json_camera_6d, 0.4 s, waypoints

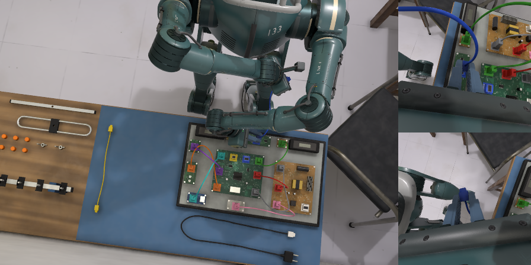R 277 -172 1300, 46 0 89, 37 91 -20, 17. L 200 16 1364, 71 25 66, -15 97 -21, 11. Base. Camera 1420, 1 -21 -98
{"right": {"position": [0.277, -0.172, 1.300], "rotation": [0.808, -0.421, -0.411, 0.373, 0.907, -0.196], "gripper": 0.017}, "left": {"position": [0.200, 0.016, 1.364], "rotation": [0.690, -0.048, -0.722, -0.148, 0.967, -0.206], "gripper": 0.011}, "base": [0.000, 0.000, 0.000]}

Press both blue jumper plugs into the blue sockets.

{"right": {"position": [0.277, -0.172, 1.300], "rotation": [0.809, -0.421, -0.411, 0.373, 0.907, -0.196], "gripper": 0.000}, "left": {"position": [0.200, 0.018, 1.372], "rotation": [0.693, -0.051, -0.720, -0.146, 0.967, -0.208], "gripper": 0.000}, "base": [0.000, 0.000, 0.000]}
